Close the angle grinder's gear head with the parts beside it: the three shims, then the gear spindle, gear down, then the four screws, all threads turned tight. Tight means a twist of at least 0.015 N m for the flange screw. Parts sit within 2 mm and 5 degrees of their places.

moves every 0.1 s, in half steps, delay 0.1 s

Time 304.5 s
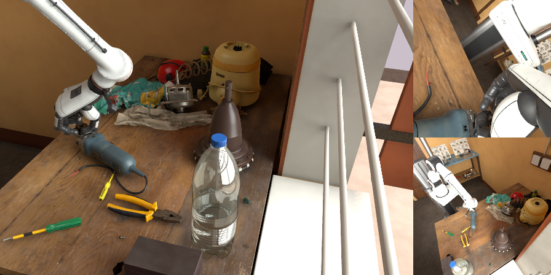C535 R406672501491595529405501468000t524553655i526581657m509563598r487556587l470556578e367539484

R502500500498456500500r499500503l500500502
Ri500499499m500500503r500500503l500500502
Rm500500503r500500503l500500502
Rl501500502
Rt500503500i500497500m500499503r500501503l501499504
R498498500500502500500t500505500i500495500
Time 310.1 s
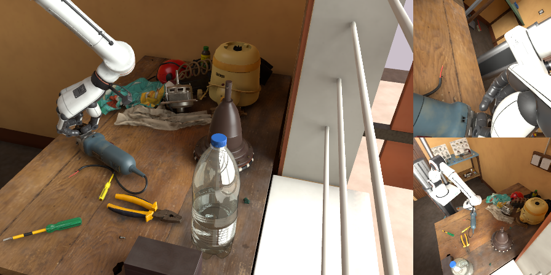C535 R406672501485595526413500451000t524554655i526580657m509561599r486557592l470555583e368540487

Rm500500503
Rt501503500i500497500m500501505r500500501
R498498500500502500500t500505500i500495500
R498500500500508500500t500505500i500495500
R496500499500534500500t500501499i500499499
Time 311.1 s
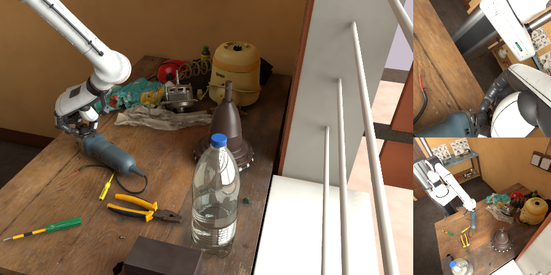C535 R406672501503596528401500510000t524556654i526577656m509562600r486557589l470556581e365535477

R497496497502544499500m500500496r500501496l501501497
R499496498502516500500m500500496r500501496l500501497
Rm500500496r500501496l500500497
R499498498m500500496r499501496l500501497
Rm500501496r499501496l500501497
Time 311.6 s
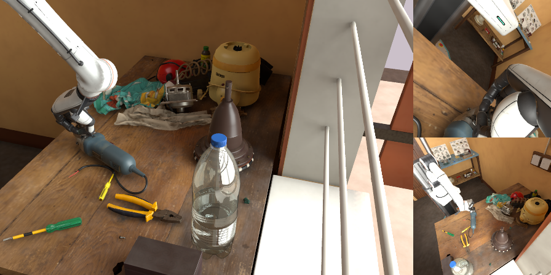C535 R406672501510596527407499537000t524556655i526577657m510562593r486558583l470558576e363533473

hold
Rm500501498r500502498l500501498
hold
hold
R499496498500498498500t501503499i501497499
R500496498500490498500t500499500i500499500r500499500l500500501
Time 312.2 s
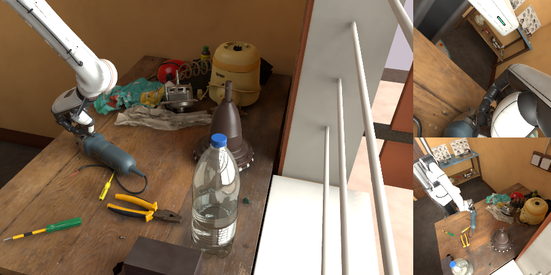C535 R406672501510596527407500537000t524556655i526577657m510564589r486560579l469560572e363533473

R500498498500464500500i500501500
R500498498500438500500t500497500i500502499
R502500500500426500500
R504500501500422502500m500499505r500499502l500499502
R502500500498422501500m499499508r500499505l502496505
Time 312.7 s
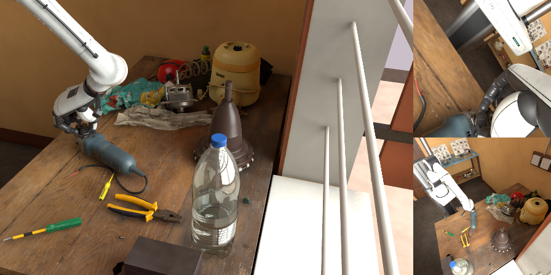C535 R406672501498595530400501490000t524553655i526580656m510564589r486559580l468560573e367538481

R500500502498428500500m499500508r500499505l501498504
R500500502498456500500m499501506r500499509l501498507
R500500500498484501500m500502505
Rm500500503r500499506l501499505
Rm500500503
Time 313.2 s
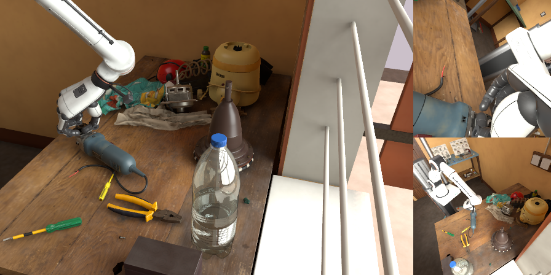C535 R406672501485596526413500450000t524553655i526580657m509564601r486557591l469556582e368540487

Rr500500502l501500502
Rm500500502l500500501
Rt500505500i500495500m500499503
R498498500500504500500
R496498499500522498500t500505500i500495500
R496500499500550498500t500501499i500498499
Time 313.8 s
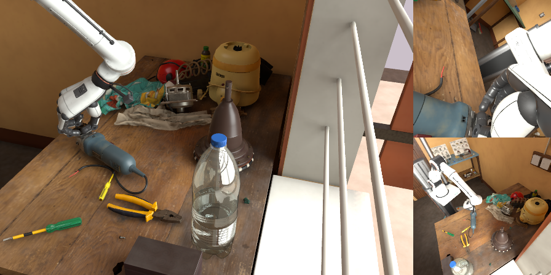C535 R406672501486596526412500453000t524556655i526578658m509562605r486557593l470555584e368540486

R494500499500570500500t501502498i501496497m500500498r500500498l501500498
R496498499500576500500t501505497i501494496m500500495r500500496l501501496
R496496499502578500500t501506497r500500496
R494496499502578499500i501494497m500500495r500500496l501501496
R497496497502562499500m500500496r500500496l501501497
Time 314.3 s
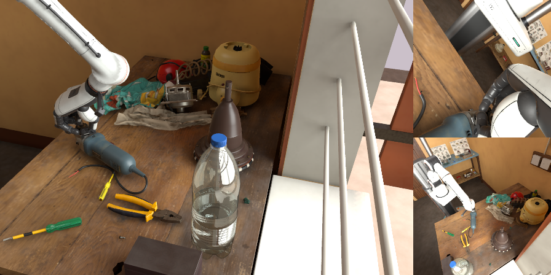C535 R406672501505596528402500518000t524556655i526577657m509562600r486557589l470556581e364535475

R499496498502528499500m500500496r500500496l501501497
R499496498502506500500m500500496r499501496l500501497
Rt501505497i501495497m500500496r499501496l500500497
Ri501496498m500500496r500501496l500501497
Rm500501496r500501497l500501497
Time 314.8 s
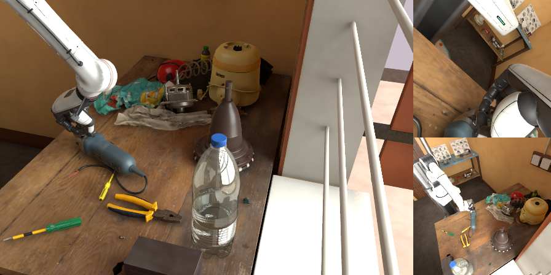C535 R406672501510596527407500538000t524556655i526577657m509562593r486558583l470558575e363533473

Rt500502499i500498499m500500499r500501500l500500499
R498498500500498498500t500500501i499500500m500500503r500499502l500499502
R500498500500480498500t500499500i500501499m500500503r500499502
R500498498500450500500t500498500i500502500m500500502
R502500500500428502500t500497500i500503500m500500501r500500501
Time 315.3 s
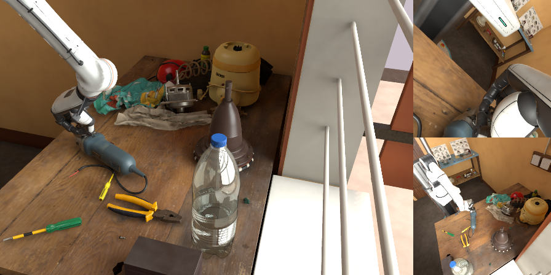C535 R406672501508596528404500527000t524555655i526578657m509563593r486557583l469557575e365535475

R502500500500422502500t500498500i500502500m500500503r500500504l501499503
R502500500498420500500r500500505l501499505
R502500500498422500500m500500503r499500505l501499505
R501500502498440501500m500500503r499501505l500499505
R500500502498470501500m499500503r500500503l500500502
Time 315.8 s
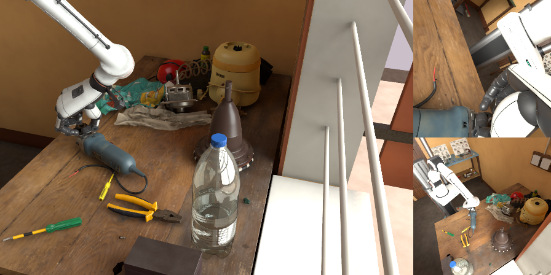C535 R406672501487595527410501457000t524553655i526581657m509562597r486557589l470556581e368540486

Ri500499500m499500503r500500503l500500503
Rm500500503
Rm500500503r500500502
Rm500500503
Rt500503500i500497500m500500504
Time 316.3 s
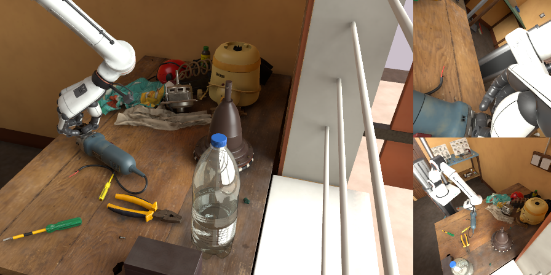C535 R406672501485596525413500450000t524553655i526580657m509562602r486557594l469556585e368540487

R499498498500502498500t500505500i500494500
R499500498500510498500t500505500
R496500499500536500500t500500499i500499499
R494500499500562500500t501501498i501496497m500500499r500500499l501500499
R494498499500576500500t501504497i501494496m500500496r500500496l501500496
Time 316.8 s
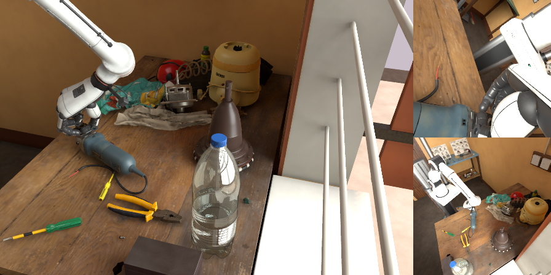C535 R406672501492596527403500474000t524555655i526577657m509562605r486557594l470556585e368539483

R496496499500580500500t501506497m500500495
R496496499502580499500i501494497m500500495r500500496l501501496
R496496499502574499500m500500495r500500496l501501496
R499496498502546499500m500500496r500500496
R499496498m500500496r500501496l500501497
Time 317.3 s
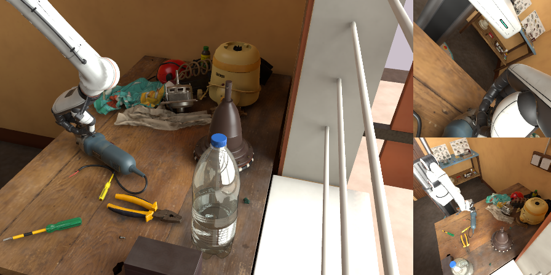C535 R406672501511596526407500538000t524555655i526577657m509562597r486557587l470557578e363533474

Rm500500496r500501496l500501497
Rm500500496r500501496l500501497
Rm500500496r499501496l500501497
hold
Rt501503498i501497498m500501500r500501500
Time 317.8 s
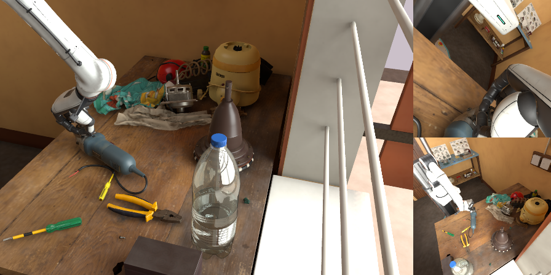C535 R406672501511596527408500538000t524555655i526577657m510562591r486559581l469559573e363533473

R500498500500498500500t500499500i500499500m500500502r501500502l500499502
R500498498500478500500i500501500
R500498498500448500500t500498500i500502500r500499501
R500500498500430500500i500502499
R502500500500422502500i500503500m500500503r500499502l501500502
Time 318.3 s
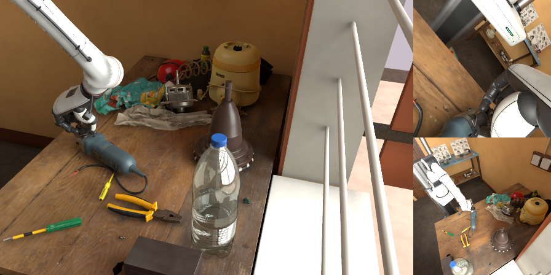C535 R406672501503595530400501506000t524554655i526579657m510562592r486558583l469558575e366536478

R502500500498420501500i500501500m500499507r500498504
R502502500498422500500m499500509r500497504l500499502
R500500500498438500500m499500504r499499503l500499502
R500500500498470501500m500500503r500500503l500499502
R498500500m500500503r500500503l500500502
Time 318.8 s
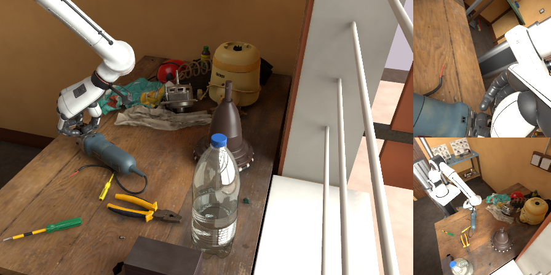C535 R406672501486596526413500450000t524553654i526580657m509561601r486556588l469556579e368540487

Rr500500503l500500502
Rm500501503r500500503l500500502
Rr500501502l501500502
Rt500503500i500497500r500502503l501499504
R498498500500502500500t500505500i500494500
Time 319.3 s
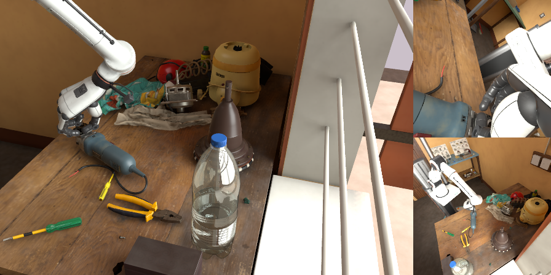C535 R406672501485596525413500450000t524554654i526580657m509562605r486556593l470556582e368540487

R498498500500510500500
R497500497500536498500t500499500i500499499
R494500499500564498500t500501498i501497497r499500499l500500499
R494500499500576500500t501504497i501495496m500500496r499500496l500501497
R497496497500580500500t501506497i501494497l501501496
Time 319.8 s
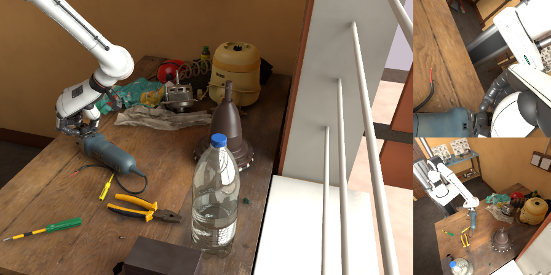C535 R406672502497596528401500489000t524555654i526577657m509562604r486557593l469556583e367538481

R496496499502578499500m500500495r500500496l501501496
R496496499502574499500m500500495r500500496l501501497
R497496497502546500500r500501496l501501497
Rm500500496r500501496l500501497
R499496498502502499500m500500496r500501496l500501497
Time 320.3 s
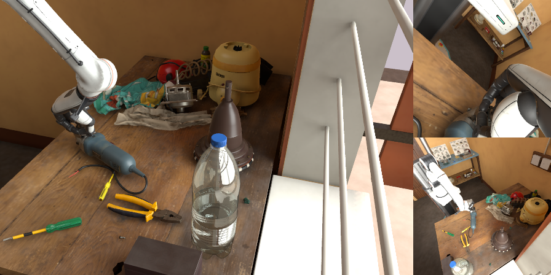C535 R406672501511596526408500539000t524555655i526577657m509562596r486558586l470558577e363533473

hold
Rm500500496r500501496l500501497
Rt501505498i501495498
R500498500500498500500t500501499i500498499m500500501r500500501l500500501
R500498500500490500500t500499500i500501500
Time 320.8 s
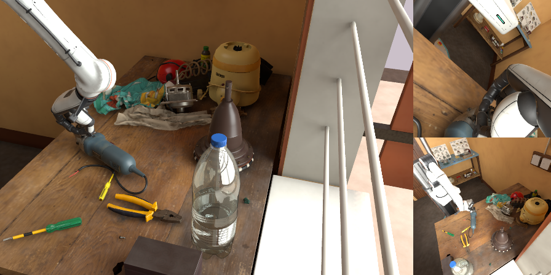C535 R406672501511596527408500539000t524556655i526577657m510562592r486559582l469559574e363533473

R500498498500464500500t500498500
R500498498500438500500t500497500i500502500
R502500500500424500500t500498500i500502500m500500503r500499502l500499502
R502502500500420500500m500501505r500499503
R500502500498420501500m499501505l500499502
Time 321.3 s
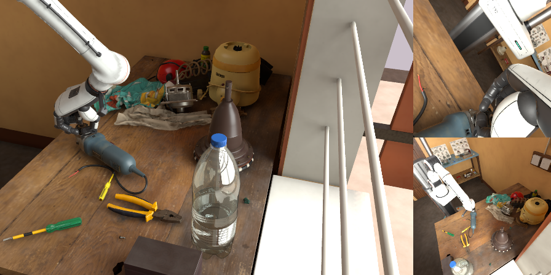C535 R406672501496595530401501484000t524553655i526580657m510562596r486557586l469558577e367538481

R500500500498426501500m499501505r500500503l500500502
R500500502498454500500r500500503l500500502
R500500502496484499500m500500503r500500503l501500502
Rm500500503r500500503l501500502
Rr500500503l500500502
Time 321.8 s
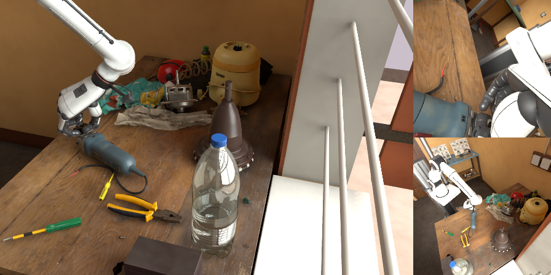C535 R406672501486596525413500450000t524553655i526580657m509563602r486557590l469558580e368540487

Rm500499502r500500503l500500502
Rm500499502
Rl501499501
R496500499r500500501l501499501
hold
Rl500499501
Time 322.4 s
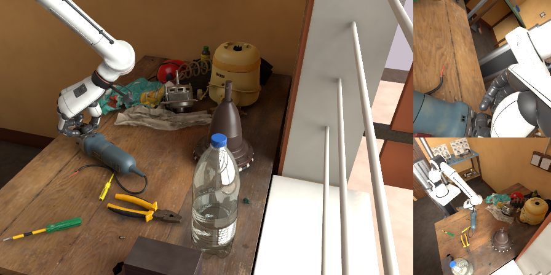C535 R406672502486596525413500450000t524553655i526580657m509562605r486557594l469556584e368540488

Rl500499501
hold
Rt500505500i500494499l501500501
R499498498502502500500
R499498498502522500500i500495499
R496498499500552500500t500500499i500498499
R494500499500572500500t501502498i501496498m500500499r500500498l500500499
R495498497500578500500t501505497i501494497m500500495r500500496l500500496
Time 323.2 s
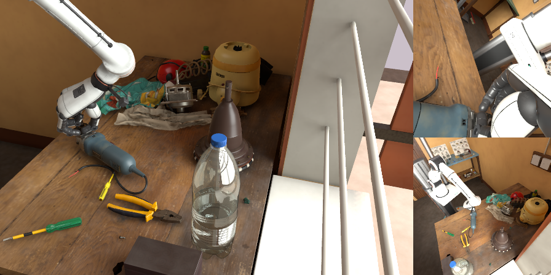C535 R406672502492596528403500475000t524555655i526577657m509562605r486557594l470556585e368539482

R497496497500580498500t501506497i501494497r500500496l501500496
R496498499502580499500m500500495r500500496l501501496
R496498499502562499500m500500496r500500496l501501496
R499496498502528499500m500500496r500500496
Rm500500496r500501496l500501497
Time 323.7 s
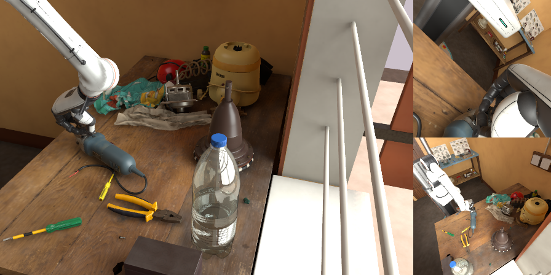C535 R406672502511596526408500539000t524555655i526576657m509562597r486557587l470557578e363533473

Rt502505497i501495497m500500496r499501496l500501497
Rt502504498i501497498m500500496r499501496l500501497
Rt501502499i500498499m500500499r500500499l500500499
R499498498500496500500t499500500i500499500m500500503r501500502l500499502
R499498498500478500500t500499500i500501500m500500503
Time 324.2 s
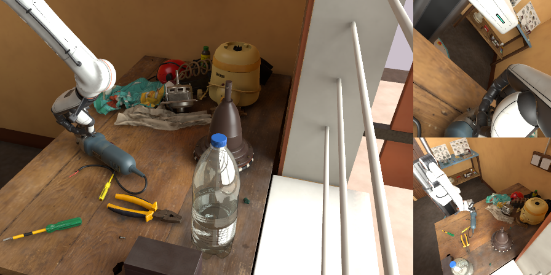C535 R406672501511596527408500539000t524555655i526577657m509562593r486558583l469558575e363533473

R500498498500448500500t500498500i500502500r500500502
R502500499500428500500t500497500
R502502500500422500500t500499500i499502499m500500503r499499503l501500502
R500502500500420502500m500498505r500498504l500500504
R502500500498420501500m500498505r500500503l500500504
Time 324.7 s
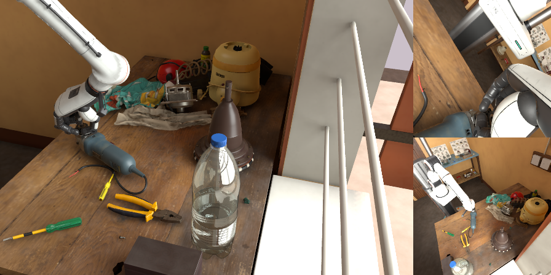C535 R406672501496595530401501484000t524553655i526580657m509562597r486557587l470557578e368539482

R501500502498438500500m500499504r500500503
R500500502498472500500m499500503r500500503l500500502
Rm499501503l500500502
R498500500498498500500r499500502
R498498500m500501502r499501502l501499501
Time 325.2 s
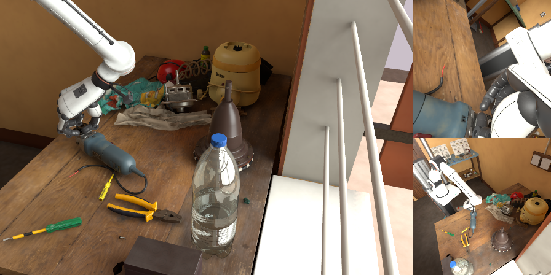C535 R406672501486596526413500451000t524553655i526581657m509560603r487556592l469557583e368540487

Ri500499500m500501502l501499501
R499498498500502500500t501505500i501495500m500502502l501499502
R496500499500504500500
R496500499500520500500t500504500i500494500m500501501
R496498499500548500500t500501499i500498499
